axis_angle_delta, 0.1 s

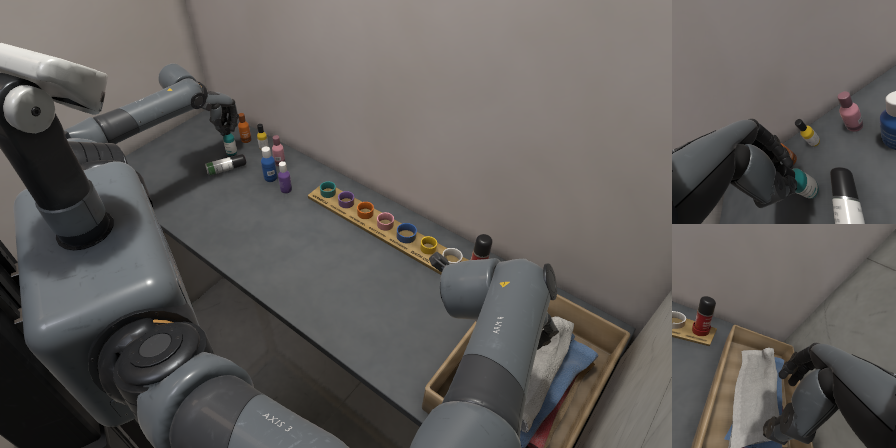R 567 -259 207, -1 -2 -100, 99 -11 -1, 58, tips 17 9 124, 27 84 125, 6 84 125, -16 84 121. L 385 687 97, -1 0 -100, -90 -44 1, 11, tips 17 -32 123, 25 -60 125, 6 -60 125, -13 -54 121. Base. Camera 150 -534 933, 29 63 -72, 89 -46 -4

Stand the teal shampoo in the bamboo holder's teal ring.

right position: 0.0 0.0 0.0; gripper: 5.8; thumb: 0.0 0.1 0.0; index: 0.0 0.0 0.0; middle: 0.0 0.0 0.0; ring: 0.0 0.0 0.0
left position: 0.0 0.0 1.4; rotation: 0.97 0.24 0.00 0.5; gripper: 0.0; thumb: 0.1 -0.9 -0.3; index: 0.0 0.5 -0.2; middle: 0.0 0.5 -0.2; ring: 0.0 0.0 0.0
base: 0.0 0.0 0.0
